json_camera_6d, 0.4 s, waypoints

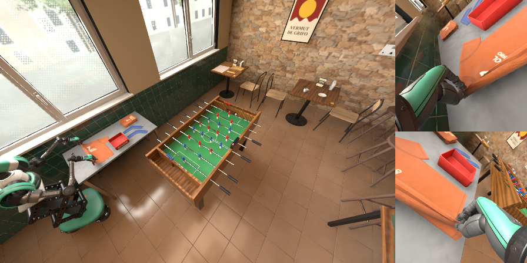R -1268 349 1600, 7 66 75, 64 -60 47, 0, tips 15 34 124, 21 49 125, 5 50 126, -12 47 121, -28 88 110. L -1586 168 1789, 6 66 75, -64 60 -48, 1, tips 16 -35 125, 21 -50 126, 9 -51 125, -12 -47 122, -28 -49 109. Base. Camera 1436, -6 -67 -74
{"right": {"position": [-1.268, 0.349, 1.600], "rotation": [-0.764, -0.451, 0.462, 0.642, -0.603, 0.473], "gripper": 0.000, "thumb": [0.015, 0.034, 0.124], "index": [0.021, 0.049, 0.125], "middle": [0.005, 0.050, 0.126], "ring": [-0.012, 0.047, 0.121], "little": [-0.028, 0.088, 0.110]}, "left": {"position": [-1.586, 0.168, 1.789], "rotation": [0.766, 0.450, -0.459, -0.640, 0.603, -0.476], "gripper": 0.001, "thumb": [0.016, -0.035, 0.125], "index": [0.021, -0.050, 0.126], "middle": [0.009, -0.051, 0.125], "ring": [-0.012, -0.047, 0.122], "little": [-0.028, -0.049, 0.109]}, "base": [0.000, 0.000, 0.000]}

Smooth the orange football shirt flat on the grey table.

{"right": {"position": [-1.285, 0.378, 1.600], "rotation": [-0.764, -0.446, 0.466, 0.642, -0.600, 0.478], "gripper": 0.000, "thumb": [0.021, 0.076, 0.101], "index": [0.018, 0.025, 0.112], "middle": [0.005, 0.037, 0.118], "ring": [-0.012, 0.047, 0.121], "little": [-0.027, 0.089, 0.109]}, "left": {"position": [-1.603, 0.197, 1.788], "rotation": [0.765, 0.450, -0.460, -0.641, 0.601, -0.478], "gripper": 0.000, "thumb": [0.021, -0.079, 0.100], "index": [0.018, -0.026, 0.114], "middle": [0.005, -0.039, 0.119], "ring": [-0.012, -0.047, 0.122], "little": [-0.028, -0.050, 0.109]}, "base": [0.000, 0.000, 0.000]}
